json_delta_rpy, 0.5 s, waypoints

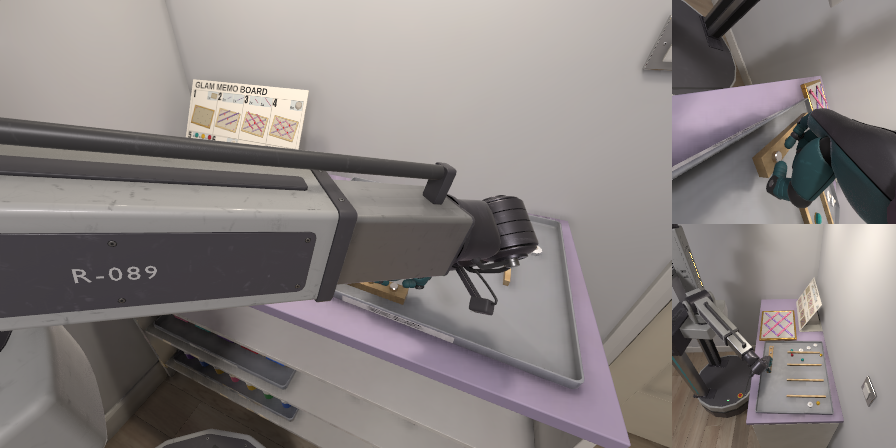R 519 -236 35, 39 17 -90, -40 91 0, 7, tips 18 29 104, 18 67 105, 6 36 86, -9 32 78, -18 32 70. Base. Camera 124 -349 458, 69 42 -58, 51 -86 -1

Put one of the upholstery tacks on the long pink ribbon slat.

{"arm": {"position": {"x": 0.3, "y": -0.5, "z": -13.2}, "grip": 0.08, "thumb": {"thumb_x": -0.1, "thumb_y": 0.6, "thumb_z": 0.2}, "index": {"index_x": 0.0, "index_y": 0.1, "index_z": 0.0}, "middle": {"middle_x": 0.1, "middle_y": 0.2, "middle_z": -0.4}, "ring": {"ring_x": 0.0, "ring_y": -0.1, "ring_z": -0.5}, "little": {"little_x": 0.3, "little_y": -0.1, "little_z": 0.2}}, "base": {"forward": 0.2, "left": -0.1, "turn_left": 0.0}}
